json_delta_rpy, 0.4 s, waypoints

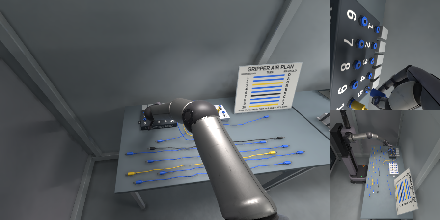R 675 -66 104, 26 -66 -71, 93 37 0, 3, tips 14 28 104, 13 50 105, 6 37 55, -8 35 49. Base. Camera 132 -9 677, 69 -7 -72, -11 -99 0

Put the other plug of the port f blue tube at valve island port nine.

{"arm": {"position": {"x": -1.1, "y": 1.8, "z": -22.5}, "rotation": {"roll": -5.0, "pitch": -0.7, "yaw": -0.1}, "grip": 0.00, "thumb": {"thumb_x": 0.3, "thumb_y": 6.1, "thumb_z": -1.0}, "index": {"index_x": 0.8, "index_y": -5.5, "index_z": -1.7}, "middle": {"middle_x": 0.0, "middle_y": 0.0, "middle_z": -0.7}, "ring": {"ring_x": 0.0, "ring_y": 0.0, "ring_z": 0.1}}}
